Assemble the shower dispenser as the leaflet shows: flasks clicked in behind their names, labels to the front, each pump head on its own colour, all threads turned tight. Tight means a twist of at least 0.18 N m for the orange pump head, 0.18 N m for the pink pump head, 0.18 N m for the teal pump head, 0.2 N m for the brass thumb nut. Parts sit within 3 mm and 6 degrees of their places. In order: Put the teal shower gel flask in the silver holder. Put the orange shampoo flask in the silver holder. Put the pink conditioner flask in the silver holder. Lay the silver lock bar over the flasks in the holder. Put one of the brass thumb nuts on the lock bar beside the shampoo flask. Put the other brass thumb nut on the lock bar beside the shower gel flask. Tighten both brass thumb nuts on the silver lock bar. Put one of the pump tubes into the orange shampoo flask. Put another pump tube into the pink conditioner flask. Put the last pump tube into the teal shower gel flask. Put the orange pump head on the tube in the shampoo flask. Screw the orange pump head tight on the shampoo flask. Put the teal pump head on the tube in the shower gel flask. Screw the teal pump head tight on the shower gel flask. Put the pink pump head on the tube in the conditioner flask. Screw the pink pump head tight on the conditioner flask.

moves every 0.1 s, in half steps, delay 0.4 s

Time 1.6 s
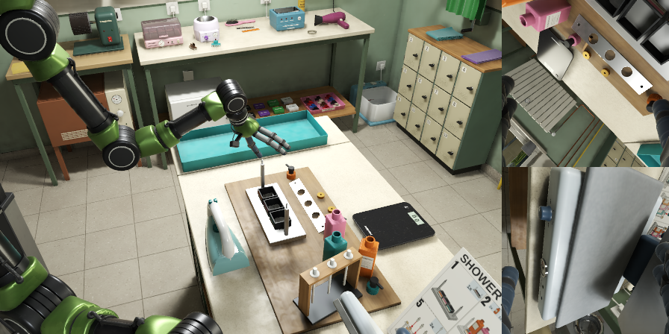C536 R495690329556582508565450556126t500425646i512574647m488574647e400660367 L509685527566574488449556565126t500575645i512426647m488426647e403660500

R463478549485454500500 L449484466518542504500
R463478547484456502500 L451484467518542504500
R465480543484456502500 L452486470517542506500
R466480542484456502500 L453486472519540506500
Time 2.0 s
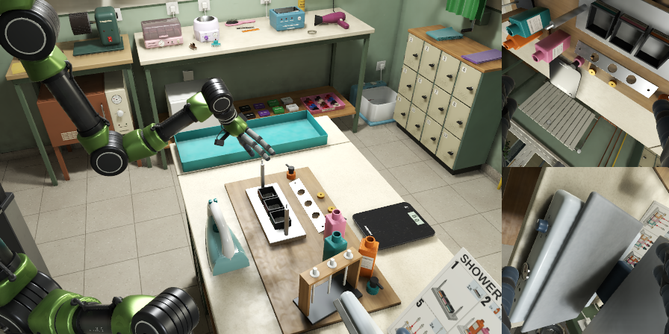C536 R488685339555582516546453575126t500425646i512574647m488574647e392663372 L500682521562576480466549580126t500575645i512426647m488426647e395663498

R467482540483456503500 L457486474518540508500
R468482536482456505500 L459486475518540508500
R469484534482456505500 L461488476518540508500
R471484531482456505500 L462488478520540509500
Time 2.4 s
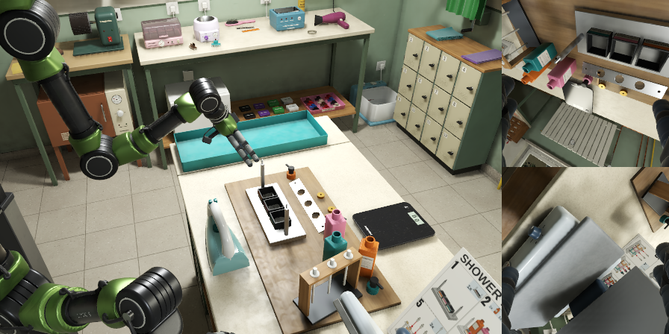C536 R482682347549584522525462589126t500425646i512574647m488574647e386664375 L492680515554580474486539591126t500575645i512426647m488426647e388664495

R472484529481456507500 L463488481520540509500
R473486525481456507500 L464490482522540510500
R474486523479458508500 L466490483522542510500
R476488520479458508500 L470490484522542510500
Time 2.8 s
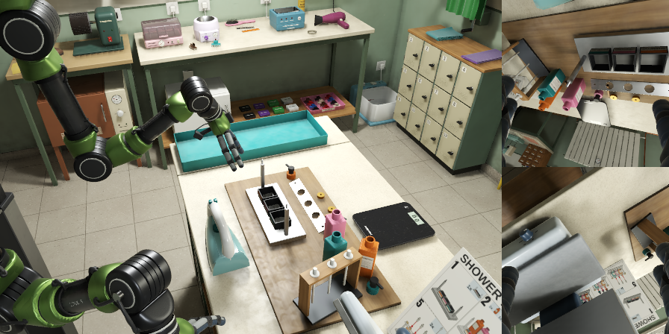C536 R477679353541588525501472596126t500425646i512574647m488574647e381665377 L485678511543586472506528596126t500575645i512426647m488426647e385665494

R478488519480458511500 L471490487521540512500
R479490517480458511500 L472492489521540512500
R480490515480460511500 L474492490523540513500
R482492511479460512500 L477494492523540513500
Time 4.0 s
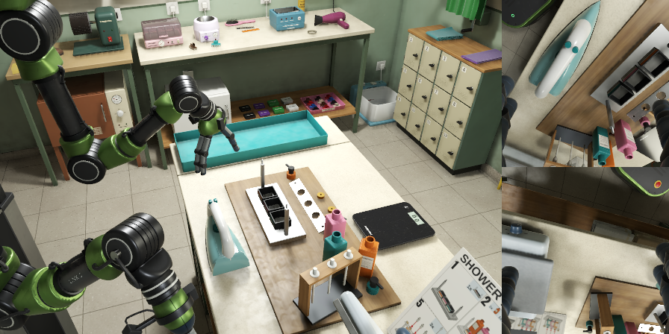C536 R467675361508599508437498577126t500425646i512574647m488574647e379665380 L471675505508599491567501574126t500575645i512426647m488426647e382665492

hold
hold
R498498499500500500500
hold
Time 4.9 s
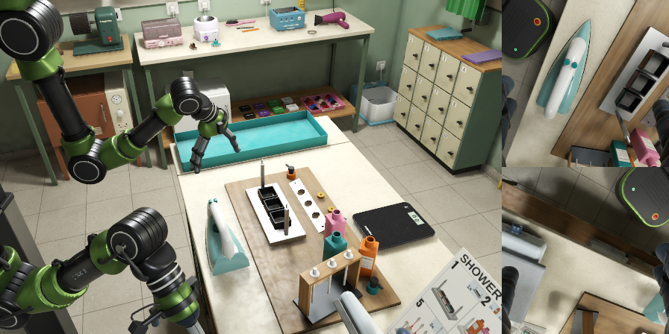C536 R466674361500600500425500566126t500425646i512574647m488574647e380665380 L470675506500600500578500562126t500575645i512426647m488426647e383665492

L498498499
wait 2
B503503505
B511511518
B522523535
L506504512499500502500 B531533549
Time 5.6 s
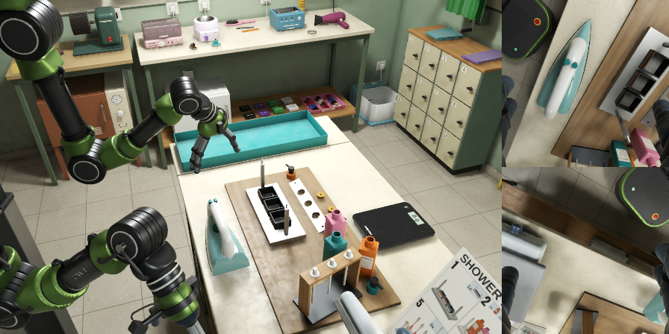C536 R466674361500600500425500566126t500425646i512574647m488574647e380665380 L470674506500600500578500562126t500575645i512426647m488426647e383665492

B537539558
B539541562
B537540561
B532535553
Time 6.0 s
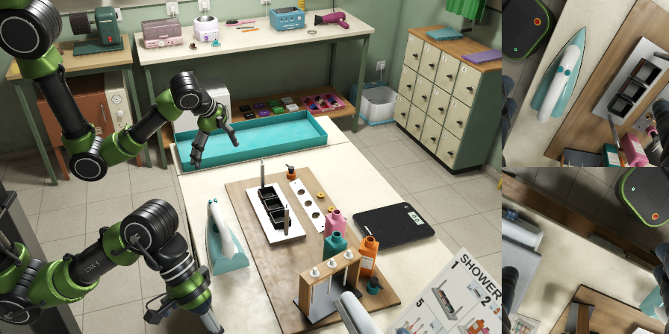C536 R473674370501600501422500562126t500425646i512574647m488574647e388665386 L469673515501600501575499566126t500575645i512426647m488426647e385665498

B524527541
B514516525
hold
hold
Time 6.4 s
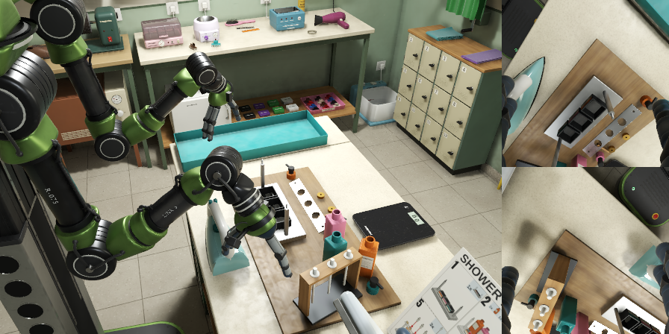C536 R502675414500600500412500547126t500425646i512574647m488574647e413665411 L472675556499600499561501579126t500575645i512426647m488426647e390665521

hold
hold
hold
hold
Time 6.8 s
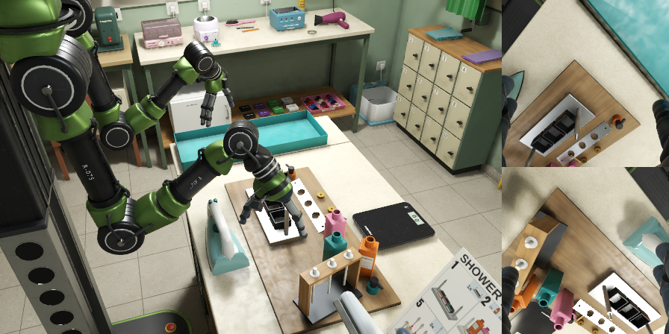C536 R508674435500600500408500539126t500425646i512574647m488574647e421665424 L467675573500600499555501584126t500575645i512426647m488426647e389665531

hold
hold
R494498495500500500500
hold
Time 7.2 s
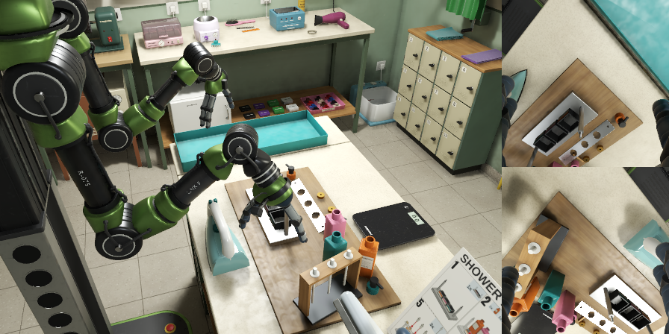C536 R509675432500600501408500540126t500425646i512574647m488574647e421665424 L467674571500600500555500584126t500575645i512426647m488426647e390665531

hold
hold
hold
E494501
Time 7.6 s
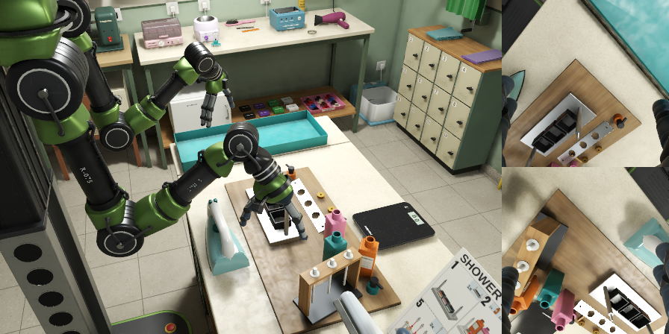C536 R509674433500600500408500540126t500425646i512574647m488574647e421665424 L467674572500600500555500584126t500575645i512426647m488426647e389665531

E473503
E442505
E414508
E402509
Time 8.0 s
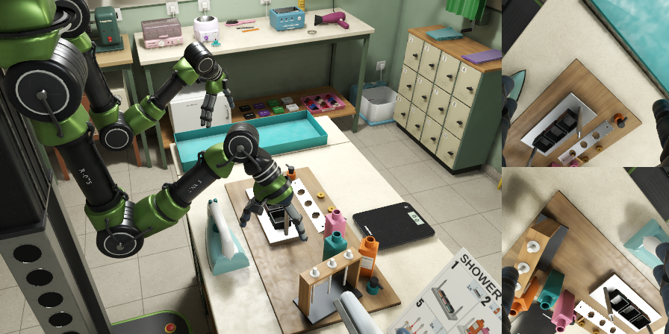C536 R509674433500600500408500540126t500425646i512574647m488574647e421665424 L467674571500600500555500584126t500575645i512426647m488426647e390665531

E412508
E441506
hold
hold
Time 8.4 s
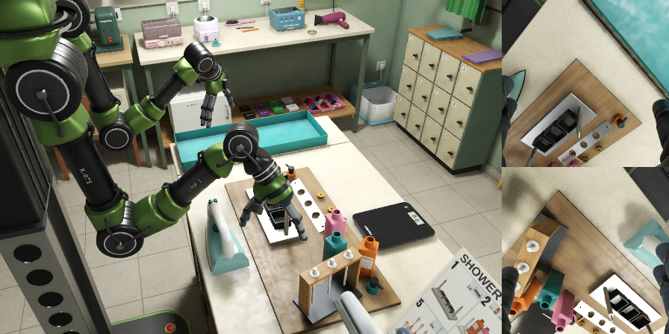C536 R509674433500600500408500540126t500425646i512574647m488574647e421665424 L467674572500600500555500584126t500575645i512426647m488426647e390665531

hold
hold
hold
hold
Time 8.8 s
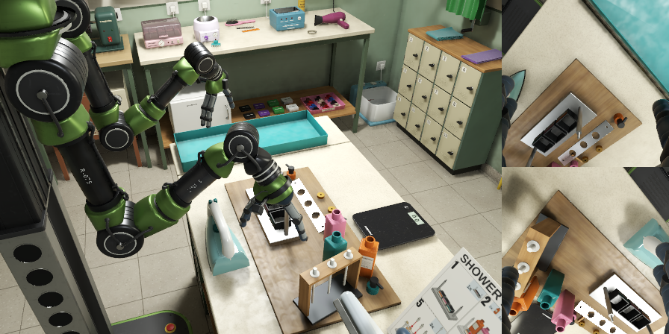C536 R509674433500600500408500540126t500425646i512574647m488574647e421665424 L467674572500600500555500584126t500575645i512426647m488426647e390665531

R518514512502516500500t500503500i500497500m500497500
R541528528502532500500t500512500i500489500m500489500
R570546545504552501500i500488500m500488500
R587558557503564503500t500511499i500489499m500489499
R600566564503572503500t500511499i500490499m500490499
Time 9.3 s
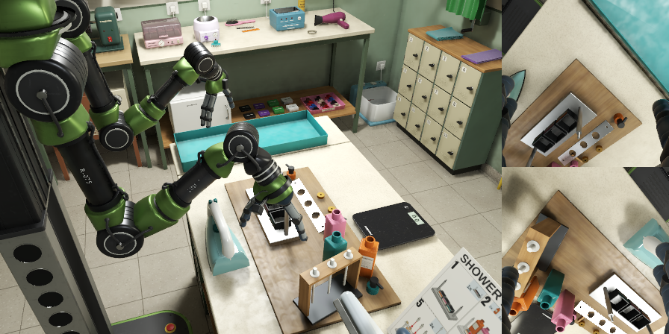C536 R509674433500600500408500540126t500425646i512574647m488574647e421665424 L467674571500600500555500584126t500575645i512426647m488426647e390665531

R602568566503576503500t500511500i500489500m500489500
R602568566503576503500t500512500i500488500m500488500
R602566564503576503500t500513500i500487500m500487500
R600564564503574503500t500512500i500488500m500488500
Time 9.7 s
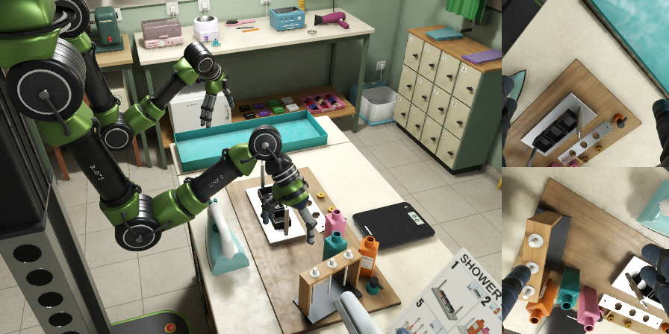C536 R521683440499600503424497565103t500439646i512559647m488559647e431664427 L467674571500600500555500584126t500575645i512426647m488426647e390665531

R597562561503572503500t500512500i500488500m500488500
R582556554503564503500t500512500i500488500m500488500
R566544542502552502500t500512500i500488500m500488500
R539528525502532502500t500507499i500494499m500494499
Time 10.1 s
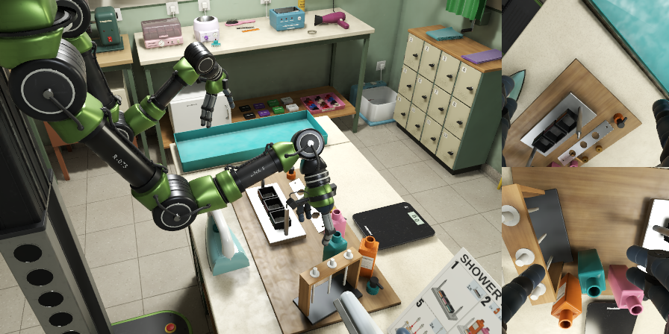C536 R539695452498600505460494592074t500454645i512545646m488545646e450656435 L467674572500600500555500584126t500575645i512426647m488426647e389665531

R516512512502516500500t500502500i500498500m500498500
R502502502t500506499i500496500m500496500
Rt500516496i500488498m500488498
Rt500502500i500498500m500498500
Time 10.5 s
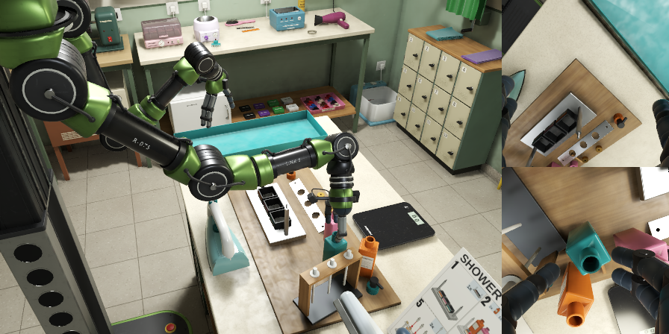C536 R553704461498600507495493600046t500468646i512531647m488531647e470641444 L467674572500600500555500584126t500575645i512426647m488426647e389665531

Rt500495502
Rt500492502
R498498500t500496501
R496496499
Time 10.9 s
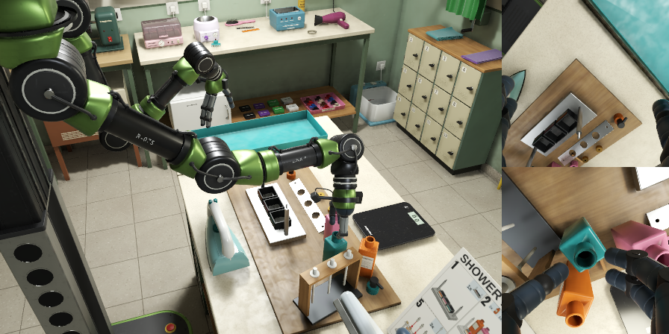C536 R554705462498600508499492600028t500479643i512524645m488524645e474637445 L467674571500600500555500584126t500575645i512426647m488426647e389665531

hold
hold
hold
hold
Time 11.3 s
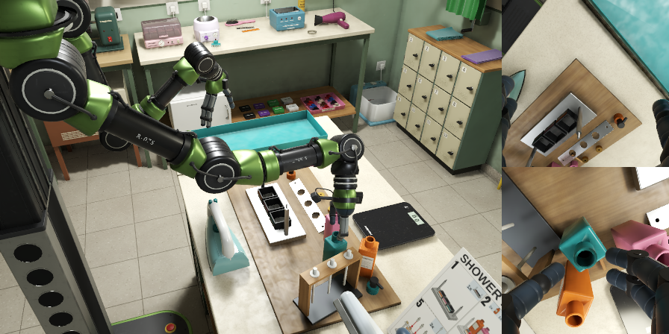C536 R554705462498600508499492600039t500471645i512527646m488527646e474637445 L467674572500600500555500584126t500575645i512426647m488426647e389665531

R497516497
R498530500
R496542499
R498540500
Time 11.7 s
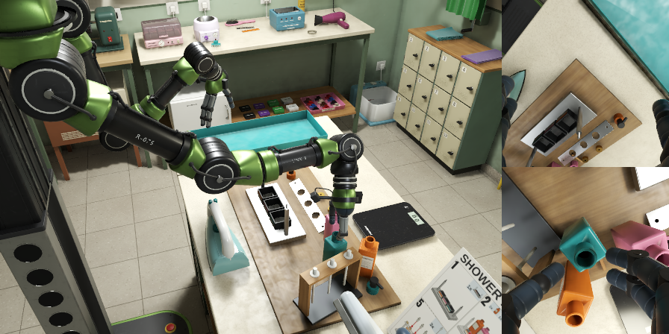C536 R554705462498600508499492600039t500471646i512527646m488527646e474637445 L467674572500600500555500584126t500575645i512426647m488426647e389665531

R496530499
hold
R496504499498502500500
hold
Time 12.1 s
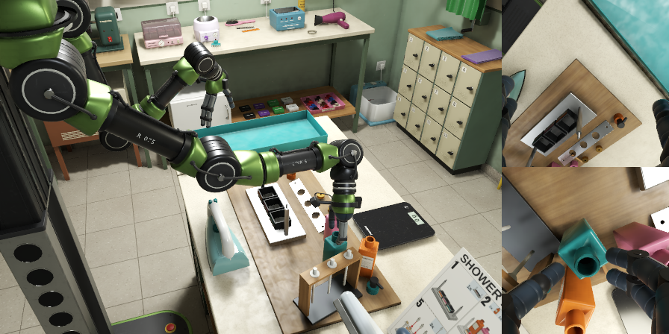C536 R554710462498600508499492600039t500471646i512527646m488527646e475636445 L467674572500600500555500584126t500575645i512426647m488426647e389665531

hold
hold
hold
Rt500505500i500496500m500496500
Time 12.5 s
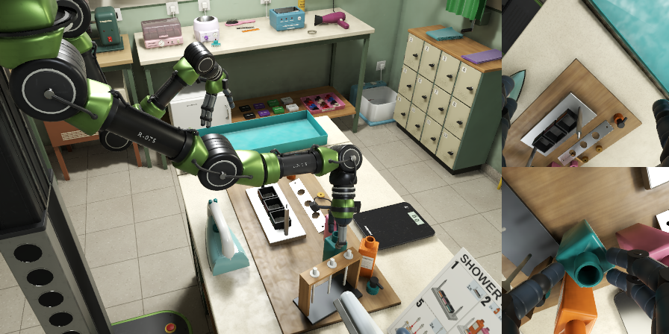C536 R554713462498600508500492600039t500471646i512527646m488527646e476635446 L467674572500600500555500584126t500575645i512426647m488426647e389665531

hold
Rt500505500i500496500m500496500
Rt500505500i500496500m500496500
Rt500505500i500496501m500496501
Rt500500499i500496500m500496500
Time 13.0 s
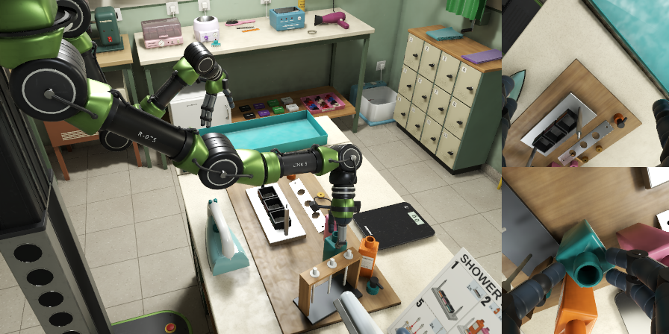C536 R554713462498600507500493600035t500473646i512526646m488526646e476635446 L467674572500600500555500584126t500575645i512426647m488426647e389665531

Rt500499500i500501500m500495500
Ri500501500m500495500
Rm500495500
Rm500495500
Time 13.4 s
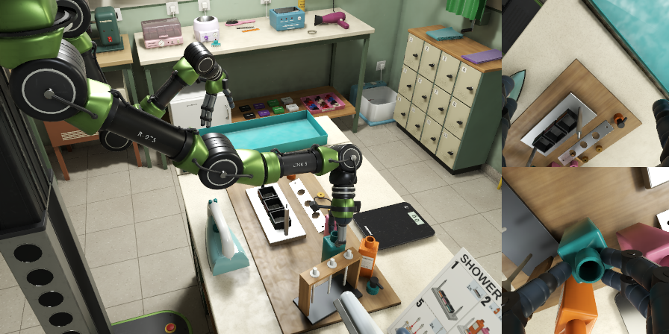C536 R554713462498600507500493600026t500478646i512522647m488521647e476635446 L467674572500600500555500584126t500575645i512426647m488426647e389665531

Rm500495500
Rm500495500
Rt500505499i500496499m500497499
Rt500513495i500489497m500492496
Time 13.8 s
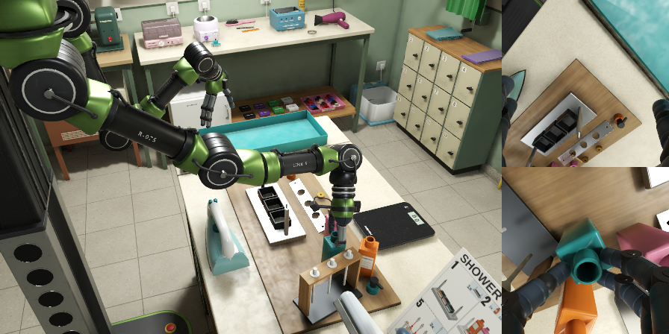C536 R554713462498600507500493600025t500477646i512523647m488516647e476635446 L467674572500600500555500584126t500575645i512426647m488426647e389665531

Rt500516494i500487496m500489495
Rt500513495i500489496
R498482498t500514495i500486495m500490496
R498456498t500516493i500483493m500491496
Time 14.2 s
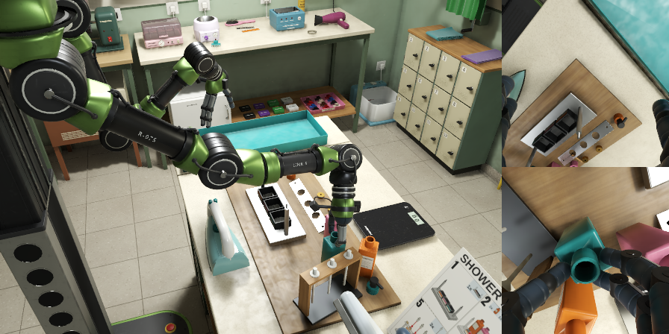C536 R554713462498600507500493600020t500479645i512521646m488512646e476635446 L467674572500600500555500584126t500575645i512426647m488426647e389665531

R496424499500498500500t500518492i500481493m500491496
R491394504500494498500t500519492i500479492
R482378514500486500500t500521490i500477491m500490496
R471374528500474500500t500523488i500474489m500488494
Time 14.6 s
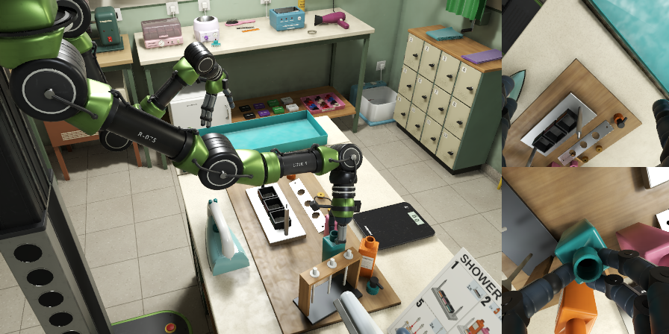C536 R554712462498600507500493600011t500484643i512519646m488505644e476635446 L467674572500600500555500584126t500575645i512426647m488426647e389665531

R455386545498458500500t500525487i500472487m500487494
R443402561498444500500i500471487
R432420571498434500500i500467485m500496499
R429436576498430500500i500466484m500499501
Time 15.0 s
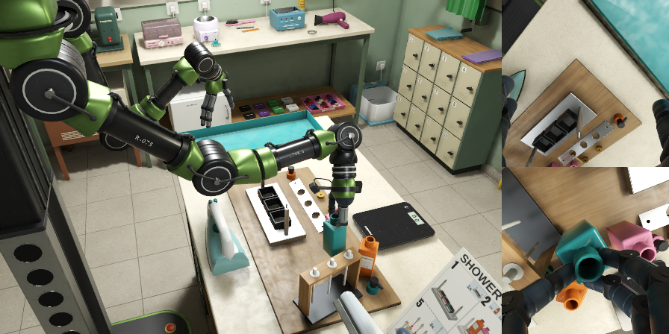C536 R553695463498600507495493600009t500486643i512520646m488504643e472639445 L467674571500600500555500584126t500575645i512426647m488426647e389665531

R427448578500428500500t500522489i500467485m500491495
R427456578500426502500m500490494
R429460578500426502500
R429462578500428502500
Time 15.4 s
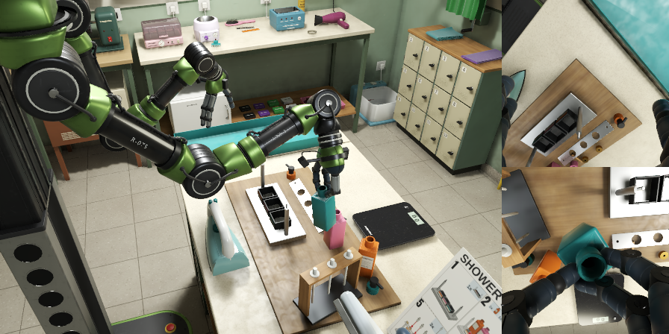C536 R544678473497600506463494593004t500488642i512522647m488497641e465644448 L467674572500600500555500584126t500575645i512426647m488426647e389665531

R429474578502428502500t500521489m500494496
R429490578502428502500
R435524569502434502500
R446566555502446500500
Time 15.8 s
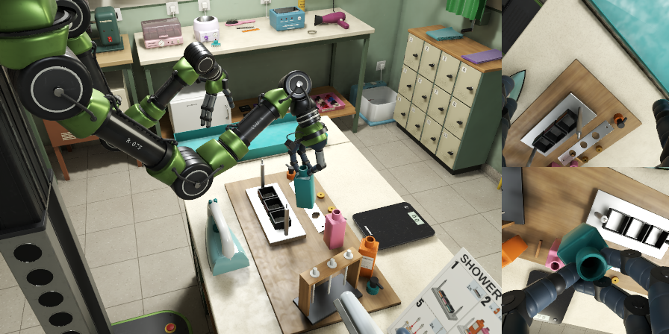C536 R532671487494600503428494569003t500488642i512522647m488494640e457648452 L467674572500600500555500584126t500575645i512426647m488426647e389665531

R463600537502464500500
R479622518
R490618506502492500500
R496602499
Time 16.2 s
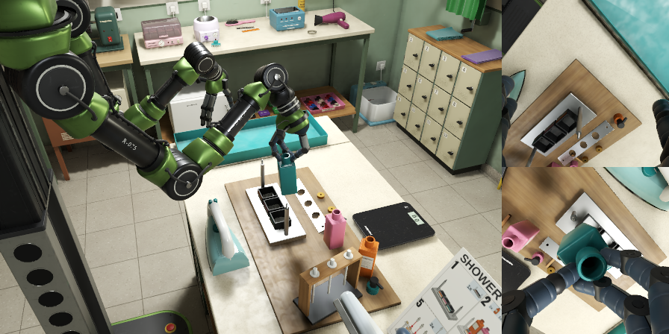C536 R521671500492600500407493535003t500488642i512522647m488494640e450651455 L467674572500600500555500584126t500575645i512426647m488426647e389665531

R498570498
R498538498t500521490i500466484m500493496
hold
hold
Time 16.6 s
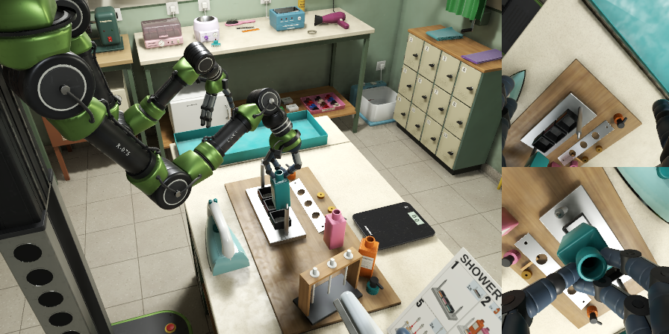C536 R517691504492600500403492523003t500488642i512522647m488494640e443655452 L467674572500600500555500584126t500575645i512426647m488426647e389665531

hold
hold
R500500502495498503500
R503500505490498506500
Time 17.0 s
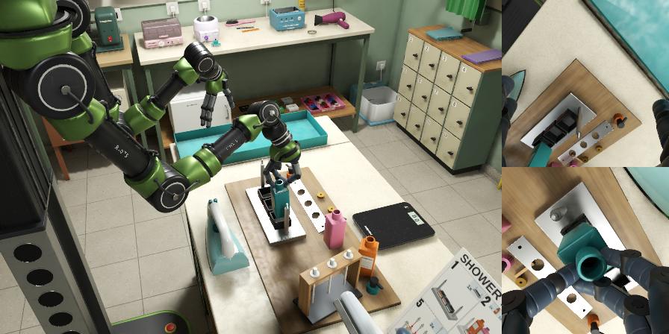C536 R517698504492600500403492523003t500488643i512521647m488494640e442656450 L467674572500600500555500584126t500575645i512426647m488426647e389665531

R506500510488496509500
R506500508488496509500
R503504505490496506500
R500508502
R496510499t500521490i500465483m500493495
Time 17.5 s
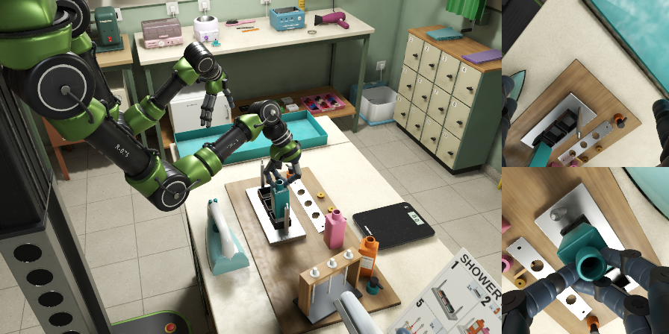C536 R518698504491600498403491523003t500488643i512521647m488494640e443655451 L467674572500600500555500584126t500575645i512426647m488426647e389665531

R497512497
R497512497
R498514498
R498512498
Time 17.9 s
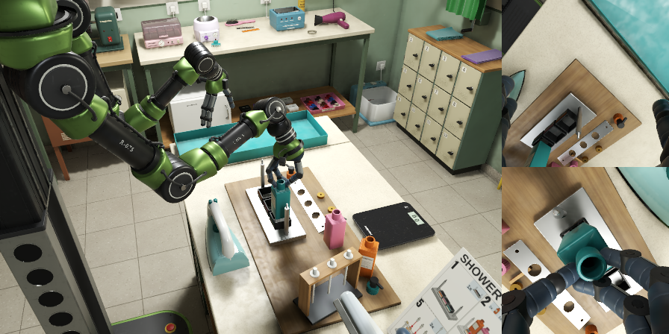C536 R519699505487599492403489521003t500488643i512521647m488494640e446653455 L467674572500600500555500584126t500575645i512426647m488426647e389665531

R498514498
R498512498
R498514498
R498512498
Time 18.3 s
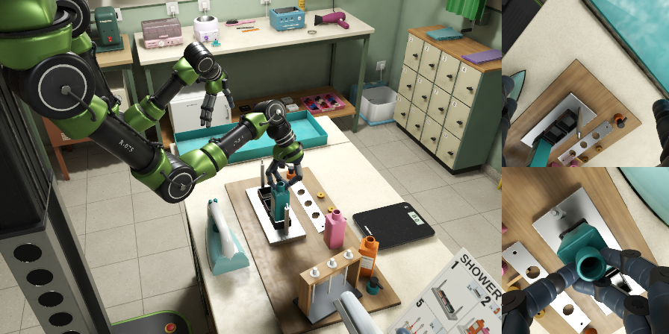C536 R518701505487599491403489521003t500488643i512521647m488494640e446653455 L467674572500600500555500584126t500575645i512426647m488426647e389665531

R498512498
R498512500
R498512500
R498514500
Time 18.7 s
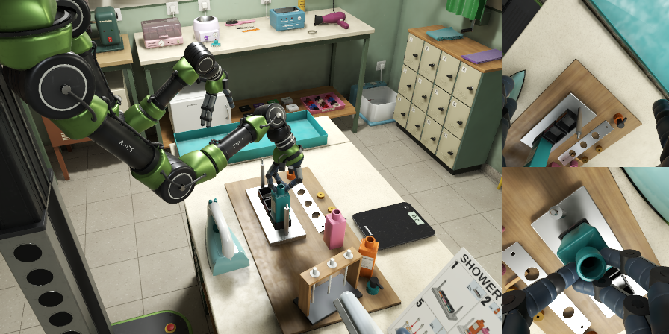C536 R518704505487599491403489521003t500488643i512521647m488494640e446653454 L467674572500600500555500584126t500575645i512426647m488426647e389665531

R498512498t500520491i500465482
R498512498
R497512497
R497514497
